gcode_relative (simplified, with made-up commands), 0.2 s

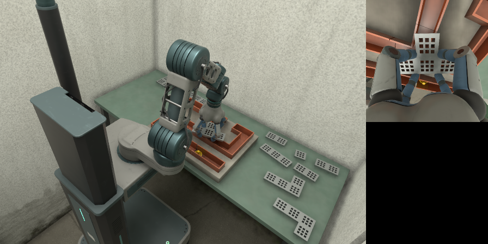R 357 -151 88, 0 0 -100, -47 -88 0, 68, tips 0 -44 157, 45 0 157, 0 42 157, -43 0 157. Base. Camera -384 -527 857, 61 43 -66, 62 -78 6

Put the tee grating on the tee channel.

G91 G1 X4.0 Y18.4 Z-0.5 A-0.4 B0.1 C-12.1 S52.5
